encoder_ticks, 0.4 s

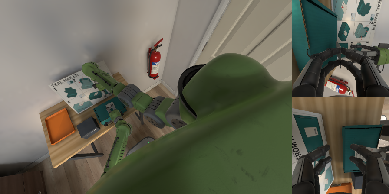R joints -16 31 34 32 45 -125 -117, 610 -46 144, -6 0 -100, -100 6 6, 50, tips 19 -33 147, 18 33 147, -18 33 147, -18 -33 147. L joints -51 -22 18 96 100 65 53, 483 -9 130, 93 0 -37, 37 -3 93, 0, tips 19 6 144, 18 -6 143, -18 -5 144, -18 7 144. Torso joints 841. Base. Camera 89 -40 820, 38 -30 -87, -61 -79 0
1870,2402,2437,2409,2557,628,716,50,19,-33,147,18,33,147,-18,33,147,-18,-33,147,1465,1795,2250,3142,3187,2785,2649,0,19,6,144,18,-6,143,-18,-5,144,-18,7,144,841,0,0,2048

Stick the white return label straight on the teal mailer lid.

1871,2398,2439,2415,2554,631,714,51,19,-33,147,18,34,147,-18,34,147,-18,-33,147,1477,1810,2250,3127,3196,2776,2645,0,19,0,141,18,4,138,-18,7,137,-18,-6,138,841,0,0,2048
